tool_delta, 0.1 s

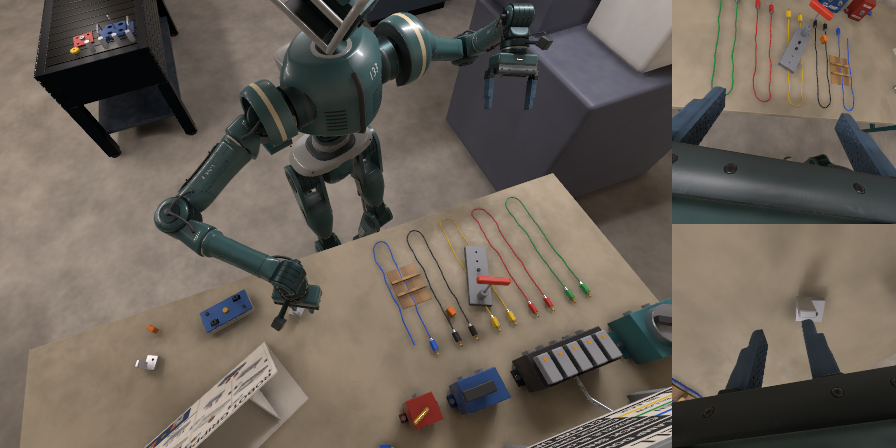R -153 931 282, 0 100 -1, -99 0 16, 36. L 405 704 746, -5 68 -73, -96 -23 -15, 110. Base. Camera 1025, -6 87 50, 100 7 0

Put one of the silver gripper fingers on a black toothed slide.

R505522507500500526500 L500500500
